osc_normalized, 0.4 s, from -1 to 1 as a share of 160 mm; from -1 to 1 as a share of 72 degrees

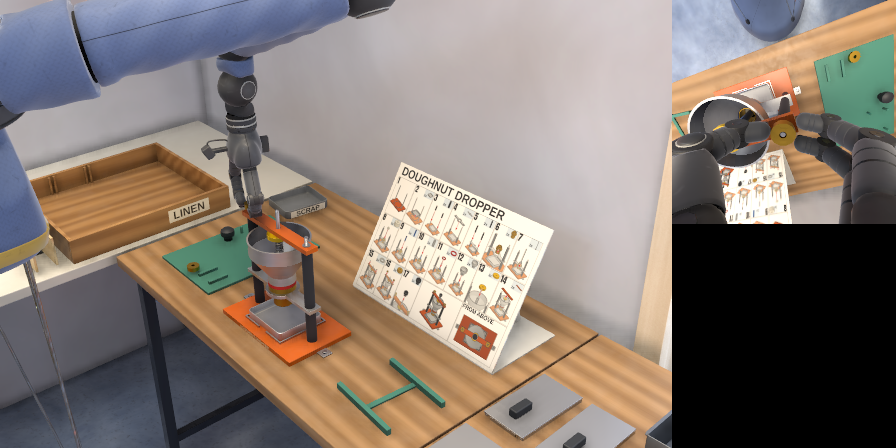R 612 -93 243, 0 -2 -100, 43 90 -2, 29, tips 0 -28 159, 15 23 160, -15 24 160. Base. Camera -269 -1366 1036, 58 66 -48, 74 -67 -3

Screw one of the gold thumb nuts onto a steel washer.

[0.003, -0.001, -0.001, 0.001, 0.014, 0.575, 0.63, 0.000, 0.011, 0.000, 0.000, 0.000, 0.000, 0.000, -0.007, 0.000, 0.000, 0.000, 0.000]
